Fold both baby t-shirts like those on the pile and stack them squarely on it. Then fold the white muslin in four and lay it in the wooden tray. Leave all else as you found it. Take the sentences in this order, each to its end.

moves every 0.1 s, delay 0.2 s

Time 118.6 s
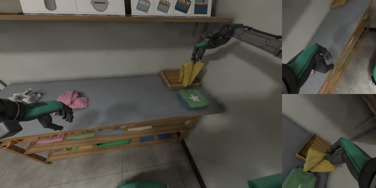C543 R591566397498599511485488598000t515537625i522552626m505552625r487547622l473549610e606528284 L431588295500600500463500407021t515471625i521435625m504435625r487435622l472433610e376533201 E491534

R499514501503500500500
R500509499
R501504496502500501500
R501501491503500501500
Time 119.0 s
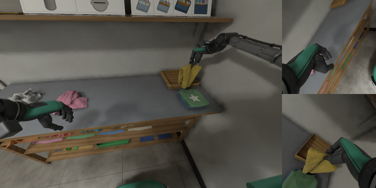C543 R591572398498599515485485598000t515537625i522552626m505552625r487547622l473549610e608530283 L431588295500600500463500407021t515471625i521435625m504435625r487435622l472433610e376533201 E491534

R502501487e513498486
R503501484502499500500e514496485
R502501482e515501482
R503501480502500501500e516503481
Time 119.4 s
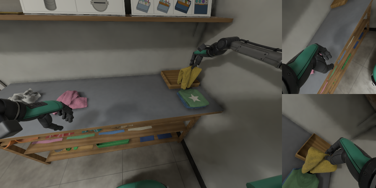C543 R592573394497598518485481597000t515537625i522552626m505552625r487547622l473549610e613530278 L430588295500600500463500407021t515471625i521435625m504435625r487435622l472433610e376533201 E491534

R503500481e515504479
R503500482502500500500e513503481
R502503484502500500500
R502502486
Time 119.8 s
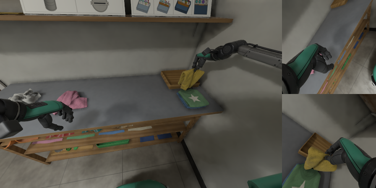C543 R593573386497598521485478596000t515537625i522552626m505552625r487547622l473549610e620532269 L430588295500600500463500407021t515471625i521435625m504435625r487435622l472433610e376533201 E491534

R502503487501500501500
R502503487502500501500
R502504487502500500500
R502504487502499500500
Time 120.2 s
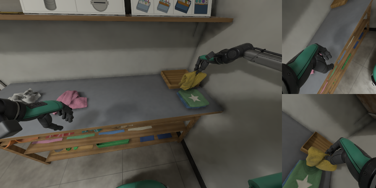C543 R594574380496597524486475596000t515537625i522552626m505552625r487547622l473549610e623533263 L431588295500600500463500407021t515471625i521435625m504435625r487435622l472433610e376533201 E491534

R502504488502499501500
R502505488502500501500
R502505488502500500500
R501504490
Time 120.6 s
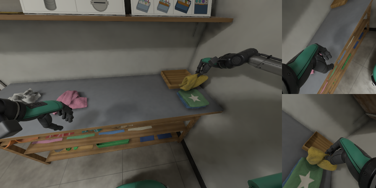C543 R595576375495596528485472595000t515537625i522552626m505552625r487547622l473549610e626535257 L431588295500600500463500407021t515471625i521435625m504435625r487435622l472433610e376533201 E491534

R501504492501500500500
R500503494
R501502496501500501500
hold
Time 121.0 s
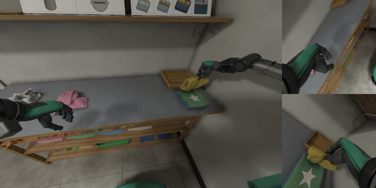C543 R596578371496595530485470594000t515537625i522552626m505552625r487547622l473549610e628536253 L431588295500600500463500407021t515471625i521435625m504435625r487435622l472433610e376533201 E491534

hold
hold
hold
hold
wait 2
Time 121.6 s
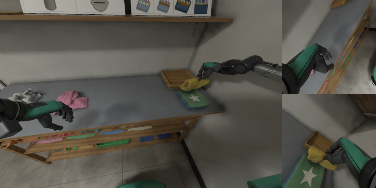C543 R596579370495595530485469594000t515537625i522552626m505552625r487547622l473549610e628537252 L431588295500600500463500407021t515471625i521435625m504435625r487435622l472433610e376533201 E491534

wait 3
R500502496501500500500
R501504493
R502506489502500500500
R502508487503500500500
R502510484504500500500
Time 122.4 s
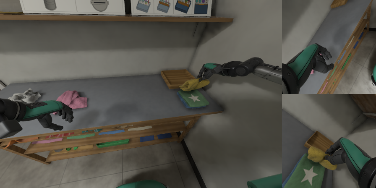C543 R596580367495595532485468593000t515537625i522552626m505552626r487547622l473549610e629538249 L431588295500600500463500407021t515471625i521435625m504435625r487435622l472433610e376533201 E491534

R502512482504500501500
R502513482504500501500
R503513483504500501500
R502513484503500501500
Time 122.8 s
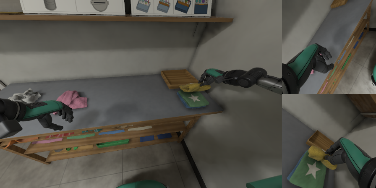C543 R597585360495592538486462591000t515537625i522552626m505552626r487547622l473549610e630540241 L431588295500600500463500407021t515471625i521435625m504435625r487435622l472433610e376533201 E491534

R502514485503500501500
R502514486503500500500
R502515487503500500500
R501514488503500501500e499509486
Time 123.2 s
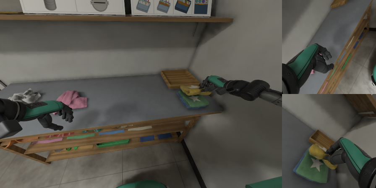C543 R598591354494590542486457589000t515537625i522552626m505552626r487547622l473549610e631541234 L431588295500600500463500407021t515471625i521435625m504435625r487435622l472433610e376533201 E491534

R502514489503500501500
R502512491
R501511492502500500500
R501510493502500500500
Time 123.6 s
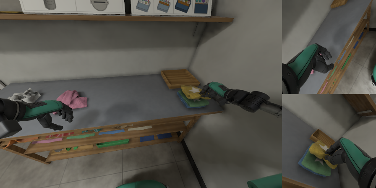C543 R599597349493589546486454588000t515537625i522552626m505552626r487547622l473549610e631545228 L431587295500600500463500407021t515471625i521435625m504435625r487435622l472433610e376533201 E491534

R501510494
R501509495501500501500
R501507496502500500500
R501506496
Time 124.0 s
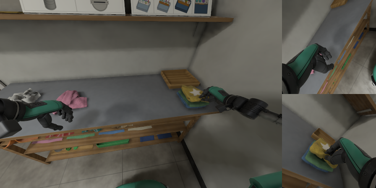C543 R599601347493588548487452586000t515537625i522552626m505552626r487547622l473549610e630548225 L431587295500600500463500407021t515471625i521435625m504435625r487435622l472433610e377533201 E491534

R500504497501500500500
R500503499
R500502500
hold
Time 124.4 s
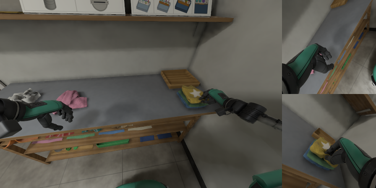C543 R599604346493587549487450586000t515537625i522552626m505552626r487547622l473549610e630550224 L431587295500600500463500407021t515471625i521435625m504435625r487435622l472433610e377533201 E491534

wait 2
R501502499t504536482i497479490m500490495r500501500l499501500
R501504498499500500500t502521490i498490495m499498497r500508500l499505500
R501504498t501500498i499508500m499509499r499515500l499516500
R501502498499500501500t500489499i500514499m500511499r500517500l500518500
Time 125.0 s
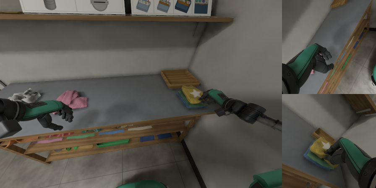C543 R599604346493587549487450586000t515538625i521552626m504552626r487547622l472549610e630551224 L431587295500600500463500407021t515471625i521435625m504435625r487435622l472433610e377533201 E491534

Rt500487500i499514499m501513500r501511500l500513500
R500500499499500500500t500487501i500512499r501508500l501507499
R500499499t500495501i500504500m500504501l501504500
R500499498i501500500
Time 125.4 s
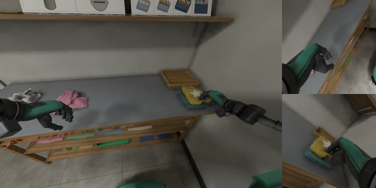C543 R600605345492587548487451586022t515529624i521566625m504565625r488564622l472566610e630550224 L431587295500600500463500407021t515471625i521435625m504435625r487435622l472433610e376533201 E491534

R500499498499500500500t500501500i500498500
R500498498
R500497496498500499500t500501500
R501497494497500499500
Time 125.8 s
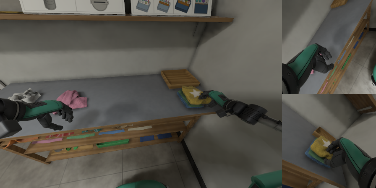C543 R600605344492588547487452587026t515526624i521567625m504567626r488567622l473570610e630549223 L431587295500600500463500407021t515471625i521435625m504435625r487435622l472433610e376533201 E491534

R501496492496500500500
R502494491495500499500
R502492492495500499500
R500492494494500499500
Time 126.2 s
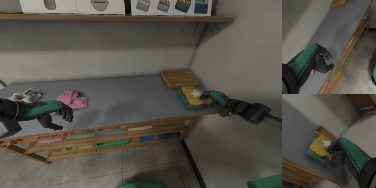C543 R600603341493590543487457589026t515527624i521567625m504567626r488567622l473570610e631543222 L431587295500600500463500407021t515471625i521435625m504435625r487435622l472433610e376533201 E491534

R500491498493500499500
R500490501493499499500
R500489502493500499500
R500488502492500498500
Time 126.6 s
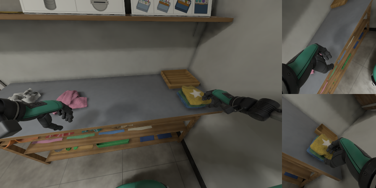C543 R601600339495594534486465593025t515527624i521567625m504567626r488567622l473570610e631537224 L431587295500600500463500407021t515471625i521435625m504435625r487435622l472433610e377533201 E491534

R499486503491500498500
R499485504490500499500
R499483505489500498500
R499482507488500498500
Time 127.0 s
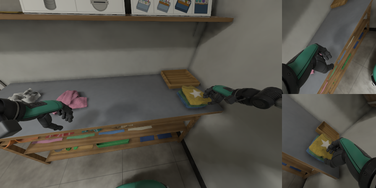C543 R600595340497597522485478596025t515527624i521567625m504567626r488567622l473570610e631535228 L431587295500600500463500407021t515471625i521435625m504435625r487435622l472433610e376533201 E491534

R499481509488500498500
R499481509488500498500
R499488505
R499495502498500499500
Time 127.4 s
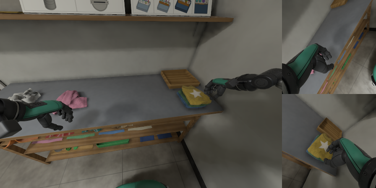C543 R600587342499600505485495599025t515527624i521567625m504567626r488567622l473570610e631536237 L431587295500600500463500407021t515471625i521435625m504435625r487435622l472433610e376533201 E491534

hold
R501499500500500500500
hold
R500500500
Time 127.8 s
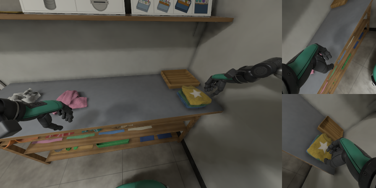C543 R600585343500600500485500599025t515527624i521567625m504567626r488567622l473570610e631536239 L431587295500600500463500407021t515471625i521435625m504435625r487435622l472433610e376533201 E491534

hold
R499500500 B501500499
R497500500500499500500 B501500497
R496500501 B502500495
R494500502500498500500 B504501493
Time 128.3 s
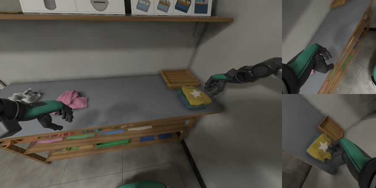C543 R600585343500600500485500599025t515527624i521567625m504567626r488567622l473570610e631536239 L431587295500600500463500407021t515471625i521435625m504435625r487435622l472433610e376533201 E491534

R493500502500498500500 B505501491
R491500502500498500500 B505501489
R490500502500498500500 B506501487
R489499502500497500500 B508501485
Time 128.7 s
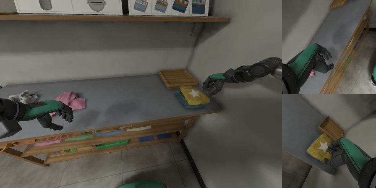C543 R597585343500600500482500598025t515527624i521567625m504567626r488567622l473570610e631536240 L431587295500600500463500407021t515471625i521435625m504435625r487435622l472433610e376533201 E491534

R487499502500496500500 B508501483
R485500503500496500500 B509502482
R485500502500496500500 B509502481
R484500502500496500500 B510502479
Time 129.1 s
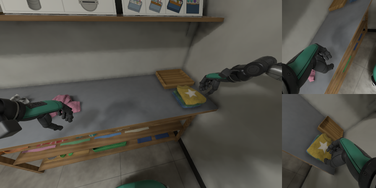C543 R592585344500600500477500597025t515527624i521567625m504567626r488567622l473570610e630537243 L431587295500600500463500407021t515471625i521435625m504435625r487435622l472433610e376533202 E491534

R483500502500496500500 B510501478
R483500502500496500500 B511502477
R482500501500495501500 B512502477
R482500501500495501500 B512502476
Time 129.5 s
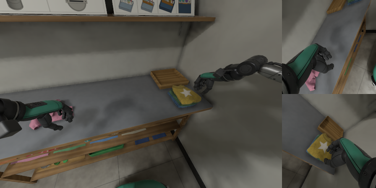C543 R585585346500600500472500596025t515527624i521567625m504567626r488567622l473570610e629537247 L431587295500600500463500407021t515471625i521435625m504435625r487435622l472433610e376533202 E491534

R481500501500495500500 B512501476
R481500500500496500500 B511502476
R482499500500496500500 B511502476
R481499500500495500500 B512502477
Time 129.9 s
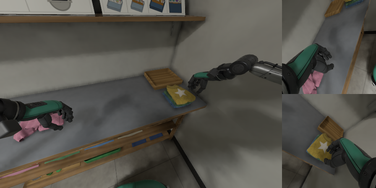C543 R577585346500600500465500594025t515527624i521567625m504567626r488567622l473570610e629538250 L431587295500600500463500407021t515471625i521435625m504435625r487435622l472433610e376533202 E491534

R482499499500495500500 B512502477
R482500499500495500500 B511502477
R483500499500496500500 B510501478
R484500498500496500500 B510501480
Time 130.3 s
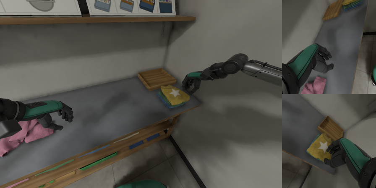C543 R569585346500600500458500591025t515527624i521567625m504567626r488567622l473570610e627538254 L431587295500600499463500407021t515471625i521435625m504435625r487435622l472433610e376533202 E491534

R486500498500496500500 B510502481
R486500499500496500500 B509502482
R487499499500497500500 B508501483
R489499498500497500500 B507501485
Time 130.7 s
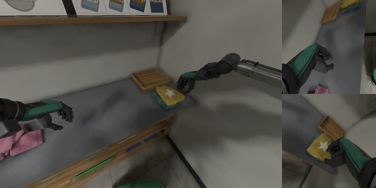C543 R562585345500600500453500588025t515527624i521567625m504567626r488567622l473570610e626539258 L430587295500600500463500407021t515471625i521435625m504435625r487435622l472433610e376533202 E491534

R491499498 B507501486
R491500498500498500500 B506501488
R492500499500498500500 B505501490
R494500499 B503501493
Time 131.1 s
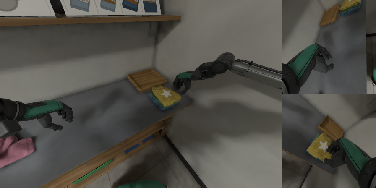C543 R557585345500600500450500586025t515527624i521567625m504567626r488567622l473570610e625539260 L431587295500600500463500407021t515471625i521435625m504435625r487435622l472433610e376533202 E491534

R496499499500499500500 B502500495
R498499498 B501500497
hold
hold
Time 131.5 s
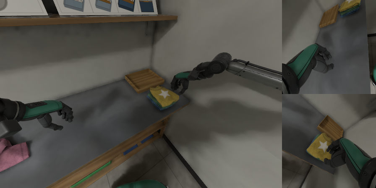C543 R555585345500600500448500585025t515527624i521567625m504567626r488567622l473570610e624540261 L431587295500600499463500407021t515471625i521435625m504435625r487435622l472433610e377533201 E491534

hold
Rt500497500i500503500m500503500r500504500l500503500 L505499501t500503500i500497500m500497500r500497500l500497500
R501500501500499500500t500491500i500509500m500509500r500509500l500509500 L512499503500499499500t500509500i500491500m500491500r500491500l500491500
R503501501501498501500r500509500 L519499506501498499500t500511500i500489500m500489500r500489500l500489500
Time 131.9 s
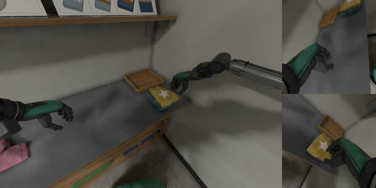C543 R555585344500600500448500585026t515526624i521567625m504567626r488568622l473570610e624540261 L431587295500600500463500407022t515471625i521435625m504435625r487434622l472432610e376533201 E491534

R503501502501498501500 L524499507501498499500
R504501502501498501500 L530498509501497499500
R504502502501497501500 L535499511501497499500
R504502502502497501500 L537499512501497498500
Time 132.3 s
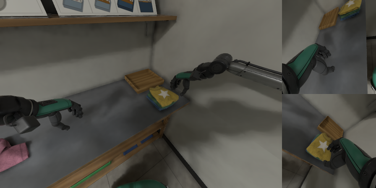C543 R556585345499600501445499584043t515518624i521576625m504576626r488577622l473578610e625540260 L441587298502600501467501406043t515482625i521424625m504424625r487424622l472422610e375538211 E491534

R504502503502497501500 L537499512501497498500
R505502503501497501500 L537499512502496498500
R504502502501497501500 L537499512502496498500
R504502502501497501500 L537499512501497498500e517516543
